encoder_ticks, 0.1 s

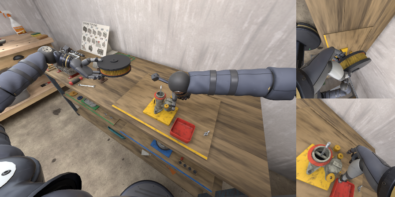R joints 102 18 -105 106 63 -87 109, 535 -33 122, 0 0 -100, 95 -32 0, 63, tips 8 -4 124, 15 103 125, 7 44 74, -10 40 66, -21 39 60. L joints 61 73 -51 77 139 -77 107, 567 364 256, 33 -93 17, -6 16 99, 42, tips 15 -19 124, 21 -76 125, 4 -76 125, -13 -75 122, -28 -73 110. Torso joints 647. Base. Camera 131 18 539, 67 17 -72, 24 -97 0
3214,2256,849,3252,2762,1058,3289,63,8,-4,124,15,103,125,7,44,74,-10,40,66,-21,39,60,2745,2881,1462,2920,3627,1174,3264,42,15,-19,124,21,-76,125,4,-76,125,-13,-75,122,-28,-73,110,647,0,0,2048

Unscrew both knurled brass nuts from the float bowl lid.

3214,2258,849,3254,2762,1058,3289,67,14,-8,124,15,102,125,7,44,74,-10,40,66,-21,39,60,2744,2881,1463,2921,3631,1177,3263,27,15,-40,119,21,-63,123,4,-67,123,-13,-72,121,-28,-72,109,647,0,0,2048
